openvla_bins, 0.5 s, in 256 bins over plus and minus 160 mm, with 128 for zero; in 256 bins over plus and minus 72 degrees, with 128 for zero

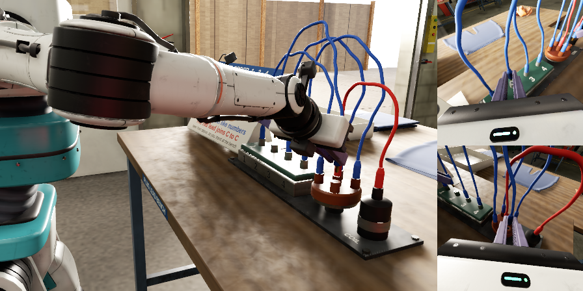R 233 22 759, 55 36 75, 74 19 -64, 13. L 146 -57 1044, 81 59 0, -20 28 -94, 13. Base. Camera 380, 0 -96 -28

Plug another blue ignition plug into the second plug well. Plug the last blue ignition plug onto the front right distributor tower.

128 140 131 127 128 129 1 128 140 132 128 128 128 0 128 128 128
